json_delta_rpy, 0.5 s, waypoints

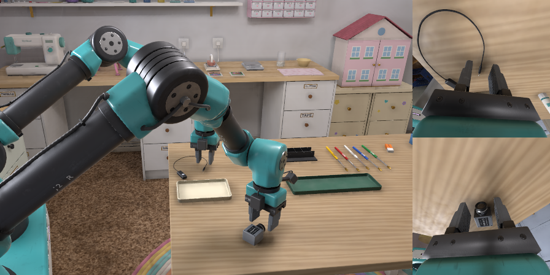R 693 -121 841, 0 0 -100, 41 -91 0, 49. L 692 275 836, 0 0 -100, 79 -62 0, 34. Camera 232 -782 1433, 37 84 -41, 92 -40 0

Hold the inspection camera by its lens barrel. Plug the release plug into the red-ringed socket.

{"right": {"position": {"x": -4.1, "y": 0.1, "z": -23.3}, "rotation": {"roll": 0.0, "pitch": 0.0, "yaw": -0.5}, "grip": 0.37}, "left": {"position": {"x": -0.1, "y": -1.9, "z": -24.6}, "rotation": {"roll": 0.0, "pitch": 0.0, "yaw": 0.5}, "grip": 0.21}}
